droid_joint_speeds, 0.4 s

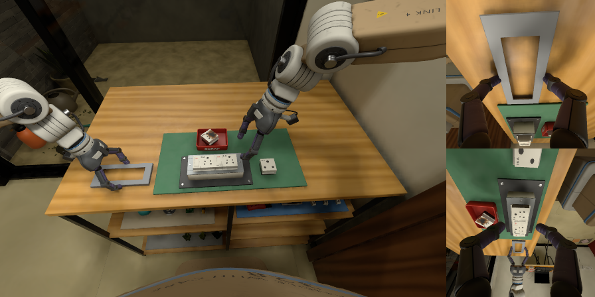R joints 111 19 -117 95 -45 22 -8, 418 -74 978, -1 38 -93, -100 -1 0, 54, tips 0 -35 146, 0 35 147. L joints 88 47 -105 86 -63 10 -49, 414 305 856, -1 -26 -97, 100 0 -1, 72, tips 0 47 146, 0 -42 146. Torso joints 523. Base. Camera 95 -3 1385, 61 -3 -79, -5 -100 0

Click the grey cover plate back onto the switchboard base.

[0.00, 0.00, 0.00, 0.01, 0.00, -0.01, 0.00, 0.57, 0.000, 0.000, 0.000, 0.000, 0.000, 0.000, 0.14, 0.05, 0.06, 0.11, -0.15, 0.05, 0.07, 0.55, 0.000, -0.020, -0.010, 0.000, 0.016, -0.012, 0.000, 0.000, 0.000, 0.000]
